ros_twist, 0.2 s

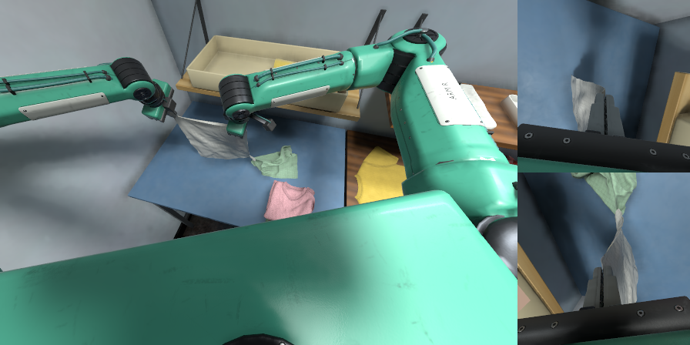R 556 -35 309, 44 -4 -90, -80 43 -41, 2. L 668 204 311, 46 -3 -89, 80 -43 43, 1. Base. Camera 122 -11 747, 49 -9 -87, -18 -98 0

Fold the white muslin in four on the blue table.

right_twist: {linear: {x: 0.000, y: -0.004, z: -0.001}, angular: {x: 0.00, y: 0.00, z: 0.00}}
right_gripper: {position: 0.000}
left_twist: {linear: {x: 0.003, y: -0.002, z: -0.002}, angular: {x: 0.00, y: 0.00, z: 0.00}}
left_gripper: {position: 0.000}
cmd_vel: {linear: {x: 0.000, y: 0.000}, angular: {z: 0.00}}
